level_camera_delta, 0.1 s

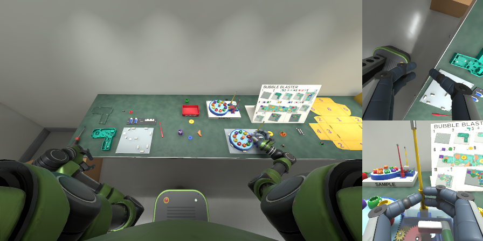R 545 749 445, -6 6 100, 100 -6 6, 1, tips 0 -10 130, 12 9 130, -12 9 131. L -482 650 191, 0 100 0, -34 0 94, 25, tips 0 22 146, 12 -21 147, -12 -21 147. Base. Head 0 54. Camera 1565, 0 81 58, 100 0 0

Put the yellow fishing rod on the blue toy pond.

R500500500500500500499t500502500i500496498m500497498 L500500500t500500500i500500500m500500500 B500500500
